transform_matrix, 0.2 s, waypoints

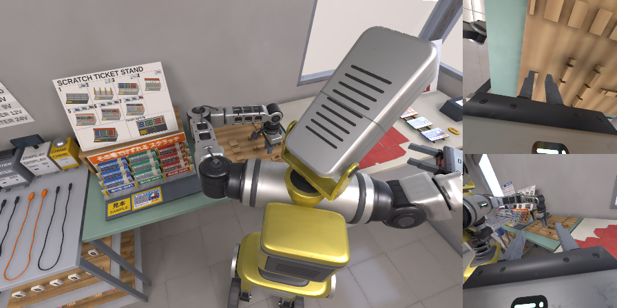R 291 -355 295, 30 95 0, 95 -30 0, 60. L 432 98 85, 2 1 -100, 87 50 2, 22. Base. Camera -286 97 852, 64 16 -75, 20 -98 -3
right matrix: -0.001 0.954 0.299 0.291 0.002 -0.299 0.954 -0.355 1.000 0.001 -0.002 0.295; gripper: 0.060
left matrix: -0.495 0.869 0.016 0.432 0.869 0.495 0.012 0.098 0.003 0.019 -1.000 0.085; gripper: 0.022
base: 0.000 0.000 0.000

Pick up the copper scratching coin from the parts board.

right matrix: -0.001 0.954 0.298 0.291 0.002 -0.298 0.954 -0.355 1.000 0.002 -0.001 0.295
left matrix: -0.488 0.873 0.003 0.443 0.873 0.488 0.000 0.059 -0.001 0.002 -1.000 0.076
